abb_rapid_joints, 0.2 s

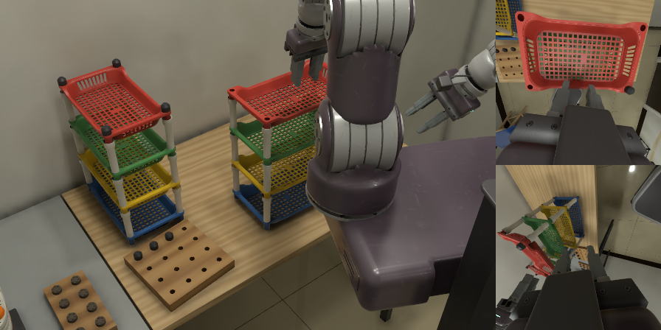R joints 3 -8 78 92 93 31 -30, 390 -89 346, 32 50 -80, -78 -34 -53, 35. L joints -8 9 55 69 -5 36 28, 508 138 413, 21 2 -98, 28 -96 4, 34. Torso joints 948. Base. Camera -505 431 1037, 76 -12 -64, -17 -98 -2
T_ROB_R: MoveAbsJ [2.6,-8.5,78.2,91.5,93.1,30.9,-29.7], vmax, fine, tool0;
T_ROB_R: g_MoveTo 34.5;
T_ROB_L: MoveAbsJ [-8.0,8.5,54.8,69.0,-4.9,36.1,27.9], vmax, fine, tool0;
T_ROB_L: g_MoveTo 34.5;
Set_torso [948.4];
Set_base [0.0,0.0,0.0];

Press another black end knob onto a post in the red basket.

T_ROB_R: MoveAbsJ [2.5,-8.5,78.3,91.5,93.2,30.8,-29.7], vmax, fine, tool0;
T_ROB_L: MoveAbsJ [-0.2,4.8,56.8,73.4,-2.4,32.4,18.4], vmax, fine, tool0;
Set_base [-0.1,0.0,0.0];
